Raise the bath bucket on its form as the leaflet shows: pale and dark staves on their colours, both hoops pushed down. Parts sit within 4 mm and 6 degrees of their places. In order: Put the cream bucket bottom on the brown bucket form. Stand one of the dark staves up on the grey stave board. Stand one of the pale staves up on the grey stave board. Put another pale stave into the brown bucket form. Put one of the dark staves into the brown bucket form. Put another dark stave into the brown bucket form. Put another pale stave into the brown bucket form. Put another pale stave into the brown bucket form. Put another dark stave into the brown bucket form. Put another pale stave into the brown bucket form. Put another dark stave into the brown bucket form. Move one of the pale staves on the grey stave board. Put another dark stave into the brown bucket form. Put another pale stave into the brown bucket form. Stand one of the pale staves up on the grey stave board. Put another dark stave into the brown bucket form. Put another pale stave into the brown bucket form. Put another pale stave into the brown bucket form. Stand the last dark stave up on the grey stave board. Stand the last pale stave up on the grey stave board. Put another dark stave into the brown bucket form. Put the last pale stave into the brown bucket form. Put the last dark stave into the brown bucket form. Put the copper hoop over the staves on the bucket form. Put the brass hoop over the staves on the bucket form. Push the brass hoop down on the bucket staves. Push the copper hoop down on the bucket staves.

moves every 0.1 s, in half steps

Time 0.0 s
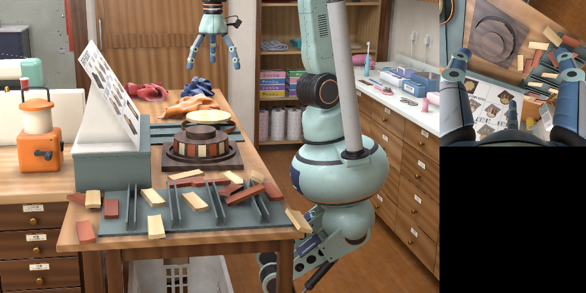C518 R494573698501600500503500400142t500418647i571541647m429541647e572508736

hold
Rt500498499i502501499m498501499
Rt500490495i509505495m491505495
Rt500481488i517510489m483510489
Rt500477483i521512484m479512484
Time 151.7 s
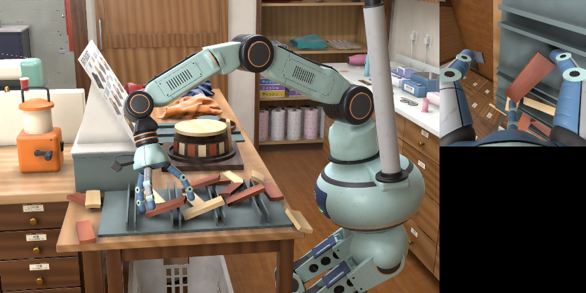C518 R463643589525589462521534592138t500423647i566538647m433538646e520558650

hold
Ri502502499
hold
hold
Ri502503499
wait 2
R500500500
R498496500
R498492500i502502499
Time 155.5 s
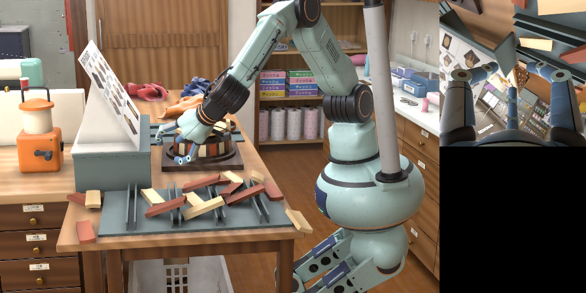C518 R469615616440565547465532412056t500464647i531518647m469518647e550529646

R500492467546442495500
R501494465546444495500
R505500462548444495500
R510502459550444496500
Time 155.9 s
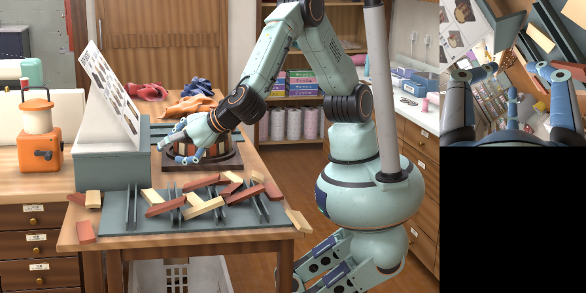C518 R468613608424553538504563422056t500464647i531518647m469518647e553528644

R516508458552446496500
R518512458553448498500
R525522459553448498500
R529530460550450496500
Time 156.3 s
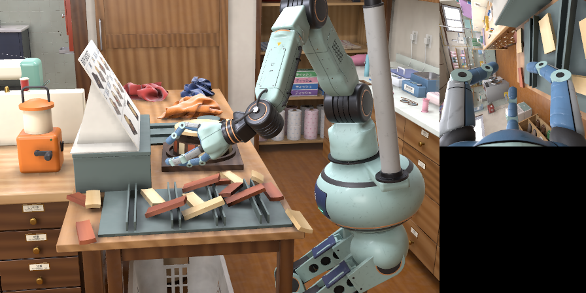C518 R472616599413543524531586460056t500464647i531518647m469518647e554529641

R530542466546456497500
R525552473538464499500
R513552483522478500500
R505546493508492500500
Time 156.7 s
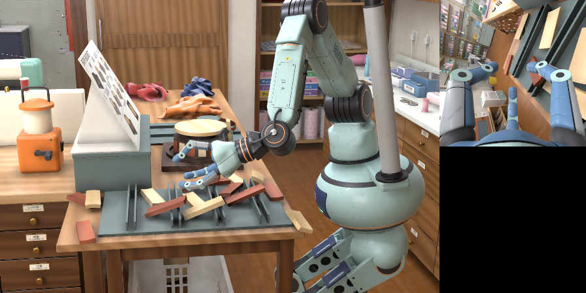C518 R477626592409539511539592495056t500464647i531518647m469518647e554533636

R500528500
R500514502
hold
R500502500
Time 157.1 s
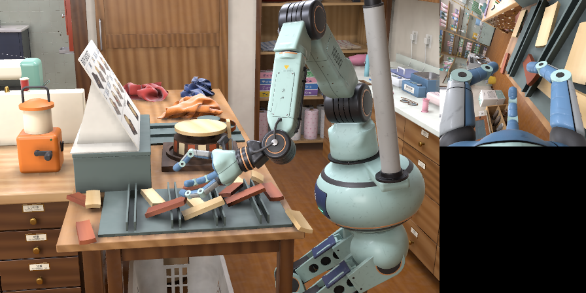C518 R477630592409539511539592495056t500464647i531518647m469518647e553535633

hold
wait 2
R498508502499500496500
R497518505498500492500
R495526507498502490500
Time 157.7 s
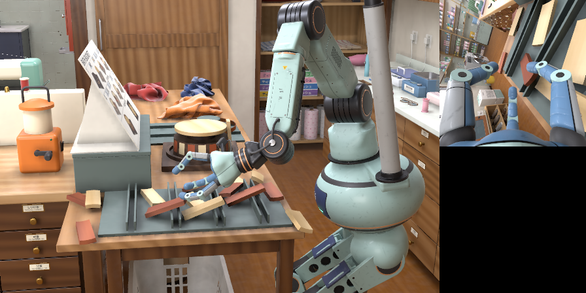C518 R477634593411543511543590494056t500464647i531518647m469518647e552536634

R497528507500502490500
R499522504
R500512500500500498500
R500506500
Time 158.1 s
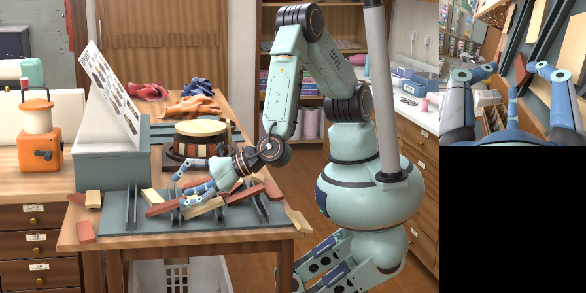C518 R477637594412545512545589494056t500464647i531518647m469518647e551537633

hold
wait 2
R500502500
R500506500
R500510500
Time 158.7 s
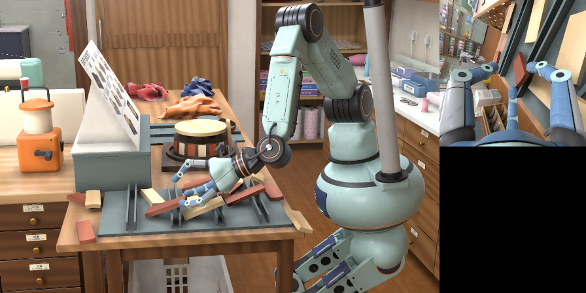C518 R477638594412546512545589494056t500464647i531518647m469518647e550537633

R500512500
R500512500
R500510500
hold
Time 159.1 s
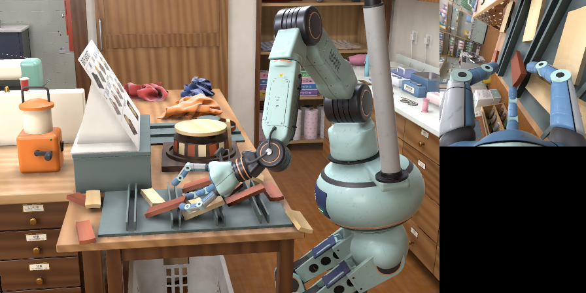C518 R477640594412545512545589494056t500464647i531518647m469518647e550539631

hold
Rt500506500i495497500m505497500
Rt500511500m510494500
Rt500507500i495497500m506497500
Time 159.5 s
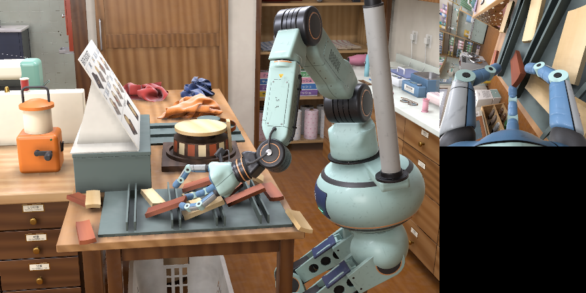C518 R477640594412546512545589494044t500471647i527516647m474515647e550539631

Rt500505500i495497500m505497500
Rt500501499i498499499m502499499
Rt500504499i494497498m506497498
Rt500507498i490495496m511494496
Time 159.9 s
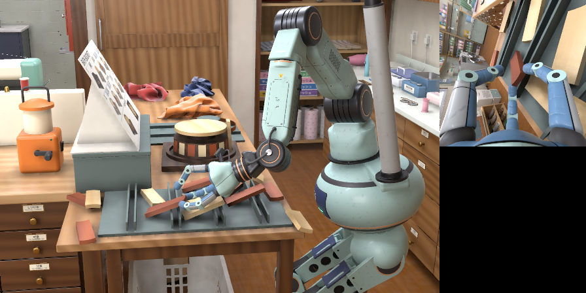C518 R477640594412546512545589494038t500475646i525514647m476513646e550539631

Rt500509497i487493495m513493495
hold
Rt500503499i488496496
Rt500493503i497503501m501504501
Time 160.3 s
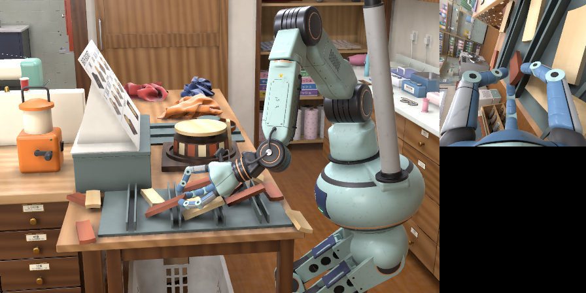C518 R477640594412546512545589494030t500482643i525510646m477509646e550539631

Ri496503501
Ri495503501m502505501
Rm504504500
Ri494500499
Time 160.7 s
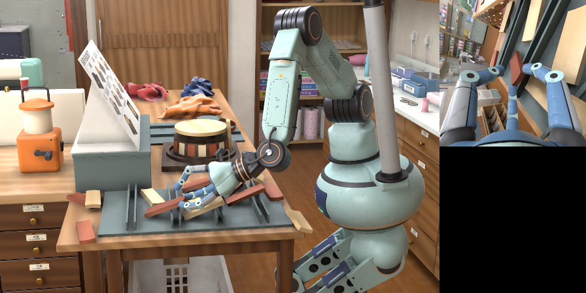C518 R477640594412546512545589494039t500475646i525514648m475515648e550539631

Rm505501499
Ri493499498
Ri494498498m505498498
Rt500504499i491495497m508495497
Rt500507498i487492495m512492495
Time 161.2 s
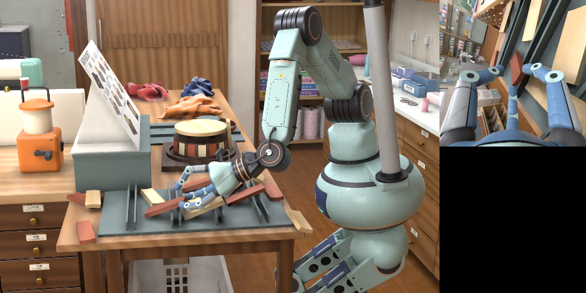C518 R477640594412546512545589494037t500476646i524513648m475514647e550539631

Rt500509496i484491493m516491493
Rt500498501i497501499m504500499
Rm505502500
Ri496503500
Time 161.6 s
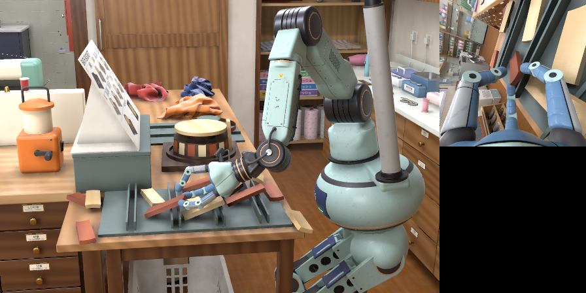C518 R477640594412546512545589494034t500479646i524511647m475511647e550539631

Ri494502499m507502499
Ri493501499
Rt500493500i498504498m502504498
Rt500487500i505507498m495508498
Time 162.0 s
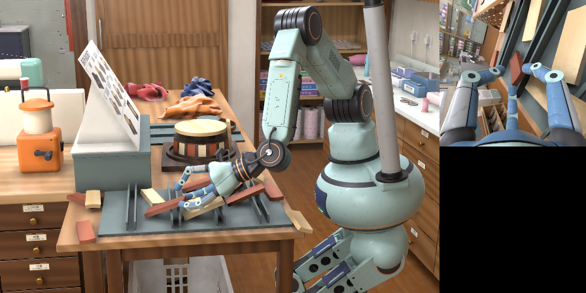C518 R477640594412546512545589494038t500475646i525514648m476514647e550539631

Ri506507497m494508498
Ri506506498m493506499
Ri504501500m496500500
Ri502498501m498498501
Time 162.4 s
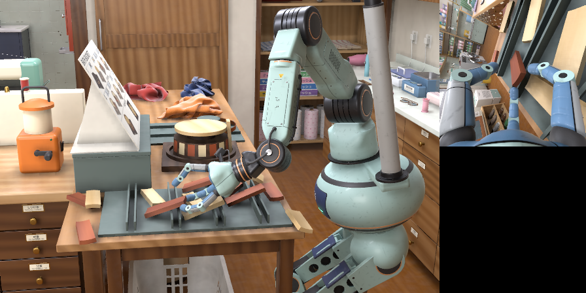C518 R477640594412546512545589494058t500464646i531520645m469520646e550539631

hold
Ri500498501m500498501
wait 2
R500498500
hold
R502496500
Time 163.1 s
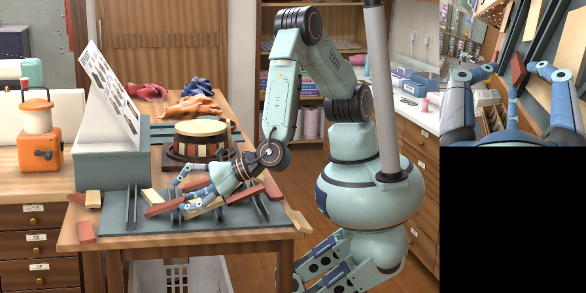C518 R477640594412546512545589494056t500464646i532518647m469518647e550539632

R502492500
R500486500
R500486500
R500490500
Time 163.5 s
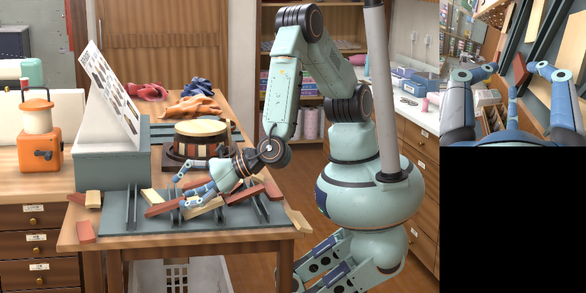C518 R477637594412546512545589494056t500464646i531518647m469518647e551537633

R500494500
hold
hold
hold
R498502500
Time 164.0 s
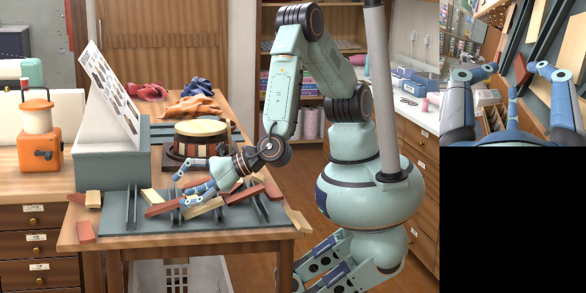C518 R477637594412546512545589494056t500464646i531518647m469518647e551537633

R498504500
R500506500
R500508500
R500508500
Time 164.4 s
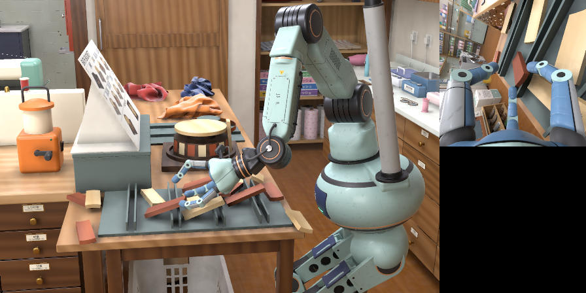C518 R477638594412546512545589494056t500464646i531518647m469518647e550538632

R500506500
R500506500
R500506500
R500504500
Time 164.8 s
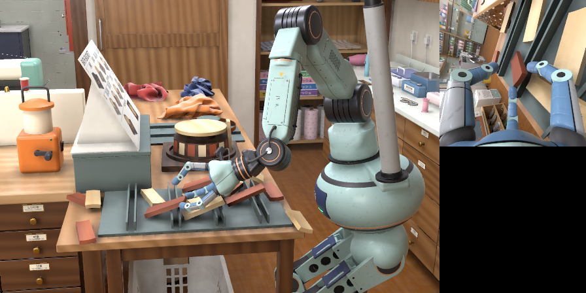C518 R477639594412545512545589494056t500464646i531518647m469518647e550538632

R500504500
hold
hold
hold
Rt500511500i490495500m510495500
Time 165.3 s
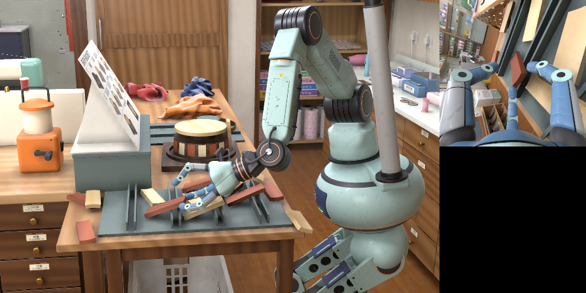C518 R477640594412546512545589494056t500464646i531518647m469518647e550539632

Rt500503499i496498499m505498499
Rt500503500i497498500m504498500
Rt500504500i496497500m504497500
Rt500504500i497498500
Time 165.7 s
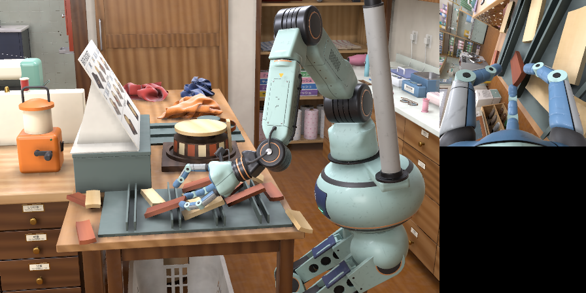C518 R477640594412546512545589494041t500472646i525514647m475514647e550539632

Rt500504500i496498500
Rt500501499i497499498m504498498
Rt500504498i492496497m509496496
Rt500507497i487493495m513494494
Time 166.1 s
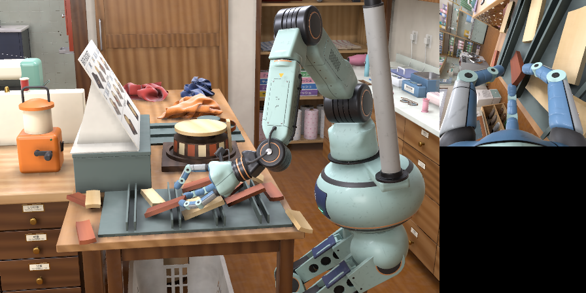C518 R477640594412546512545589494036t500476645i525512646m477511646e550539632

hold
hold
hold
hold
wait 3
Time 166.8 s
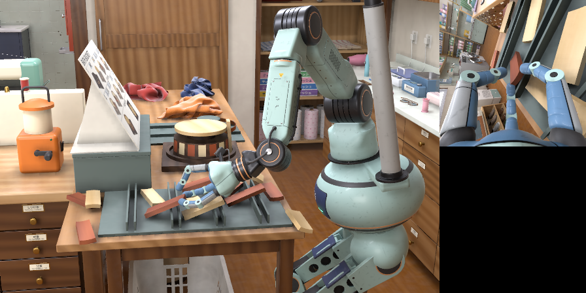C518 R477640594412546512545589494031t500481643i524509646m477509645e550539632

R491488504499500486500
R483472505496500470500
R475462507494500458500
R469460506494500450500i489498496
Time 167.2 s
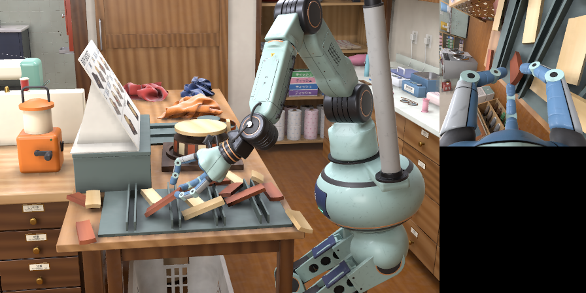C518 R473635595425565511564576492030t500481643i524509646m477509645e550532640

R464460505494500448500
R462464503492500449500
R464472503493498454500
R472482501495498464500
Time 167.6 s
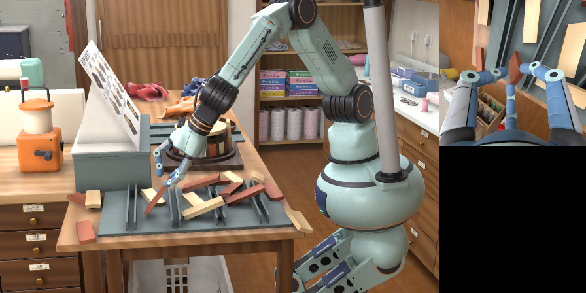C518 R466628595451587507586549488030t500481643i524509645m477509645e547530647

R486492501498498478500
hold
hold
hold
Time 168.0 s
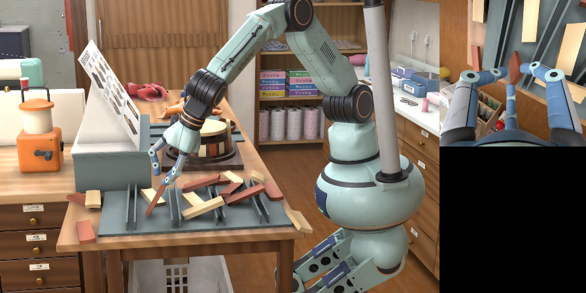C518 R465628595457590506589543488030t500481643i524509645m477509645e545531648

hold
R500486500
R502472502500502500500
R503462507500510500500
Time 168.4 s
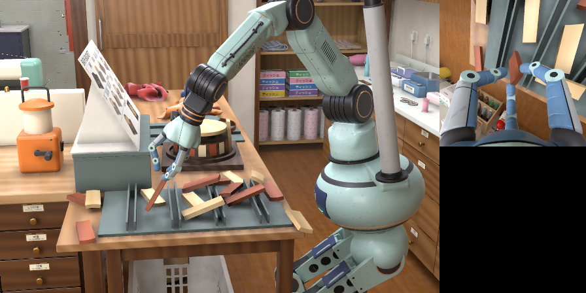C518 R465624596457590506589543487030t500481643i524509645m477509645e546530649

R505458517500520498500
R510460533499538496500
R515462546497554496500
R516466552497562496500
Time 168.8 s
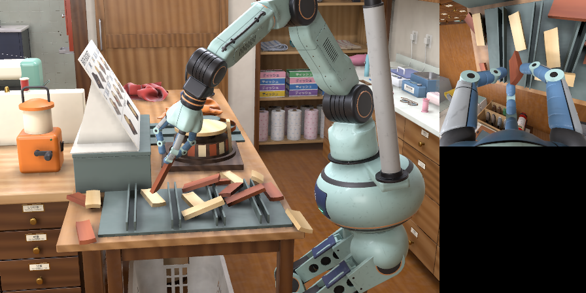C518 R468615604463591517582541460030t500481643i524509645m477509645e548528651

R517470556499566494500
R515468558497568494500
R515468556497568494500
R515468556497566494500
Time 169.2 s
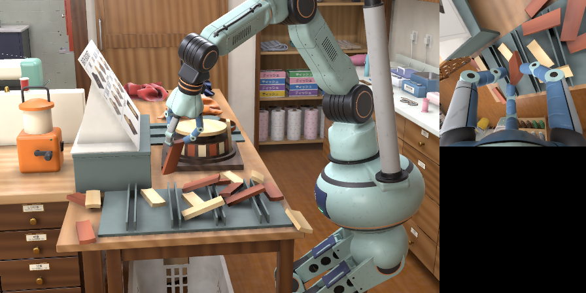C518 R472608616478593530554537424030t500481643i524509645m477509645e548527653

R517470558497566496500
R518468560495566497500
R515468558495566497500
R515468558495568497500
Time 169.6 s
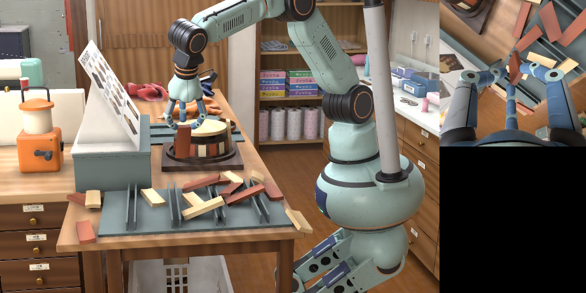C518 R476601629496594533511533406030t500481643i524509645m477509645e548525658

R515470558496566499500
R516478560496564499500
R519486564496564501500
R519492566496566501500
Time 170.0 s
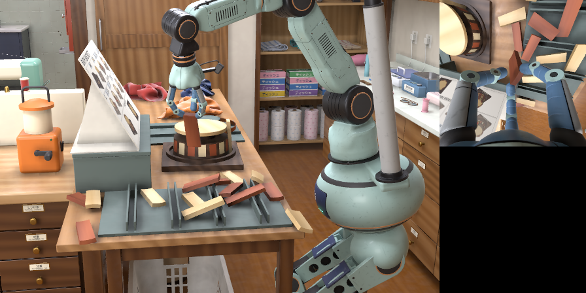C518 R480597642510596528465530411030t500481643i524509645m477509645e549523665

R519494566496564501500
R519496566496564501500
R519496566496564503500
R521496565496564503500
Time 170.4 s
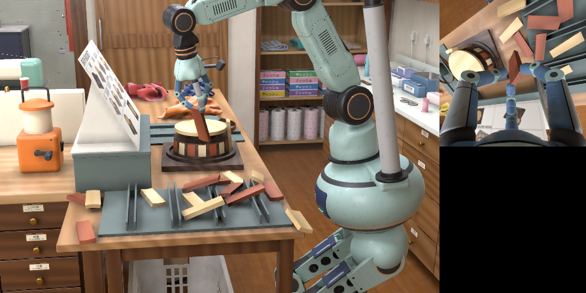C518 R485596656520597517427526437030t500481643i524509645m477509645e552519673

R521498565496564503500
R519496568497564505500
R521496567499564504500
R521496565499564504500
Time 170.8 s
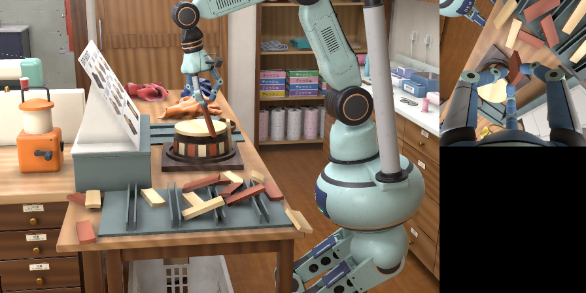C518 R490596670522597504405522479030t500481643i524509645m477509645e559515679

R521496565499564504500
R521496565501564506500
R521496565501564506500
R521496565501564504500
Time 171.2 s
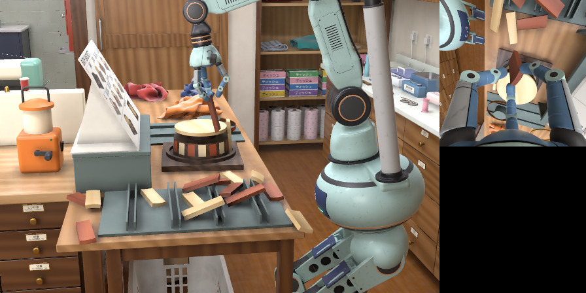C518 R494595684518598494405519526030t500481643i524509645m477509645e567512683

R521496565503562504500
R521496565503564504500
R522496563503564504500
R523496565505564505500
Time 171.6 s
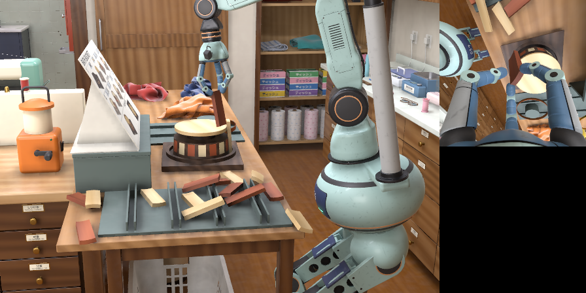C518 R498594697511599489428516568030t500481643i524509645m477509645e573510684

R523498565505564503500
R523498565505564503500
R521496565507564503500
R523496565506564501500
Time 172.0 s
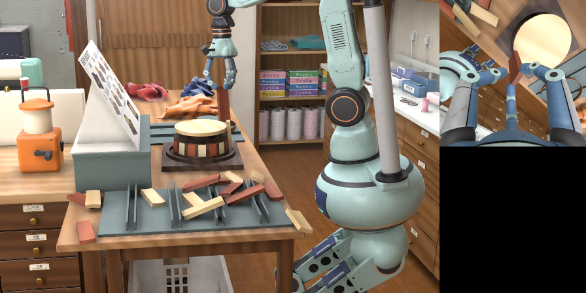C518 R503593712503599489468511594030t500481643i524509645m477509645e578509684

R521496563506564501500
R521496563506564501500
R520498561506564499500
R518508551506564499500
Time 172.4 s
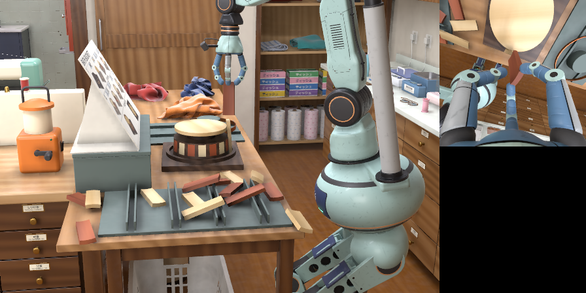C518 R507593725498600492516508598030t500481643i524509645m477509645e579509683

R514520542506564499500
R507538523506562499500
R501556506506562497500
R500564500506562497500
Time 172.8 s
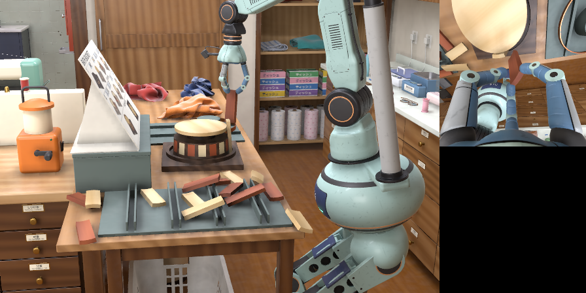C518 R509603729497600497560504580030t500481643i524509645m477509645e578509684

R500566500504562497500
R500564498504562497500
R498560498504558497500
R498546498502540498500
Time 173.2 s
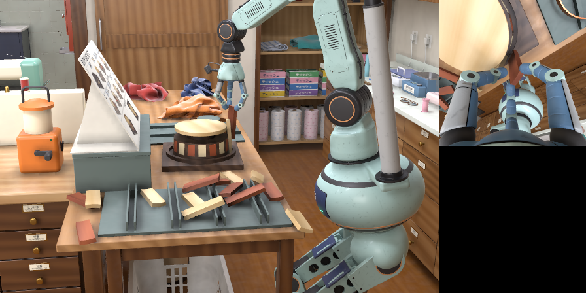C518 R509616729500600500588500548030t500481643i524509645m477509645e573510687

R498528498502522500500
R498516498502510500500
R498508498500502500500
hold
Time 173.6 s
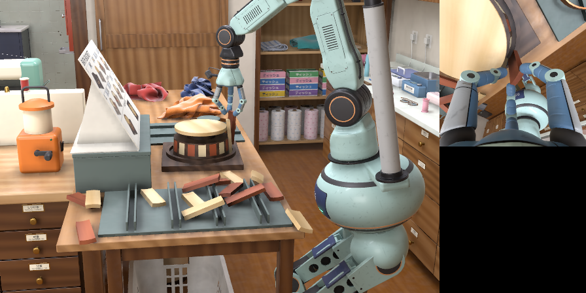C518 R508619729500600501591500542030t500481643i524509645m477509645e571511688

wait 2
R498500500
R496502499
R493504495502500498500
R493504495
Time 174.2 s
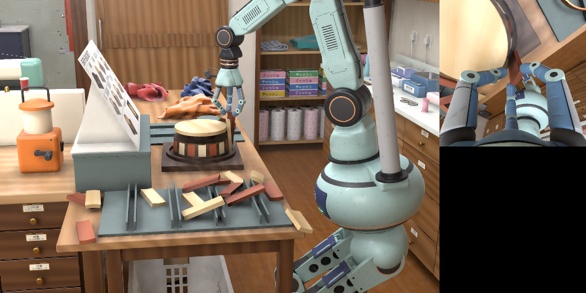C518 R507619729500600501591499542030t500481643i524509645m477509645e570511688

R491504496501500496500
R491504496
R491504496
R493504497
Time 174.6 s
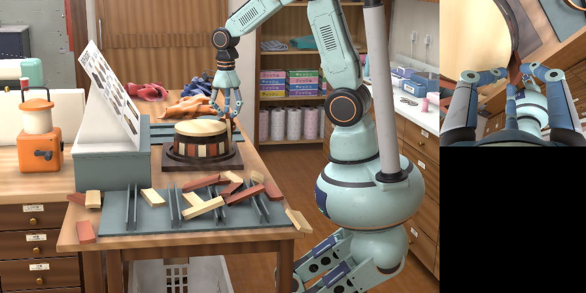C518 R506620728503600502591497542030t500481643i524509645m477509645e568512689

R495506497
R498508498
R500508500
R500508500
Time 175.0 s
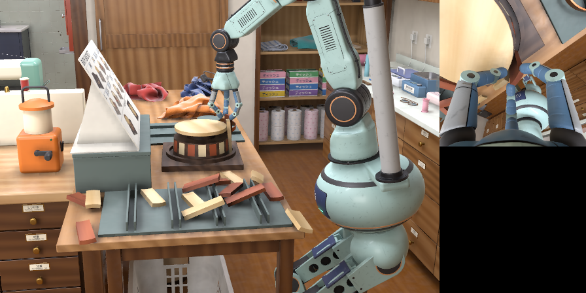C518 R505622728502600502591497542030t500481643i524509645m477509645e567512690

R500508500
R500508500
R500506500
R500506500
